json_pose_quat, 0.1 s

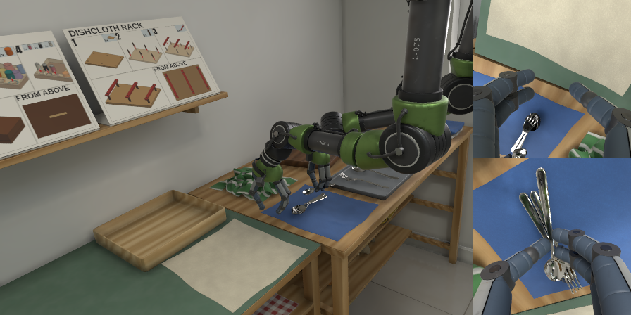R 501 -40 65, 3 6 -100, -95 33 -1, 1, tips 0 -10 145, 12 8 147, -12 9 147. L 495 211 104, 0 0 -100, 94 34 0, 39, tips 0 29 145, 12 -28 147, -12 -28 147. Base. Camera -179 923 635, 70 -62 -35, -69 -71 -12
{"right": {"position": [0.501, -0.040, 0.065], "rotation": [0.027, -0.581, 0.814, 0.015], "gripper": 0.001, "thumb": [0.000, -0.010, 0.145], "index": [0.012, 0.008, 0.147], "middle": [-0.012, 0.009, 0.147]}, "left": {"position": [0.495, 0.211, 0.104], "rotation": [0.001, 0.573, 0.819, 0.001], "gripper": 0.039, "thumb": [0.000, 0.029, 0.145], "index": [0.012, -0.028, 0.147], "middle": [-0.012, -0.028, 0.147]}, "base": [0.000, 0.000, 0.000]}

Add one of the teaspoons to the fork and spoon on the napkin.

{"right": {"position": [0.507, -0.010, 0.063], "rotation": [0.026, -0.642, 0.766, 0.021], "gripper": 0.000, "thumb": [0.000, -0.004, 0.143], "index": [0.012, 0.003, 0.145], "middle": [-0.012, 0.003, 0.145]}, "left": {"position": [0.495, 0.210, 0.104], "gripper": 0.040, "index": [0.012, -0.028, 0.146], "middle": [-0.012, -0.028, 0.146]}}
